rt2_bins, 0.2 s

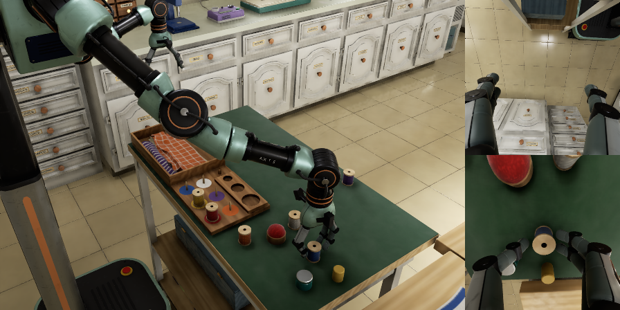R 443 -626 41, 0 0 -100, 100 0 0, 41, tips 0 -30 146, 12 28 147, -12 28 147. L 505 337 163, 0 1 -100, -100 0 0, 126, tips 0 75 145, 12 -74 147, -12 -74 146. Base. Camera -117 -1169 827, 44 71 -56, 84 -54 -2

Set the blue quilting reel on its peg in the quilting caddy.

0 128 128 127 128 128 128 195 128 130 128 128 126 128 128 126 128 128 128 128 128 128 128 0 128 128 128 128 128 128 128 128 128 128 128 128
